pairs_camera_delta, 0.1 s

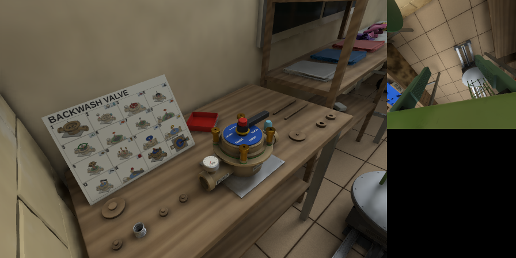R 458 119 144, 11 81 57, -47 -47 75, 104. Base. Camera 529, -11 -81 -57

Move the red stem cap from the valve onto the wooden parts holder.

position x=+0 y=+0 z=+0 | base forward=+33 left=+5 turn_left=-6.2
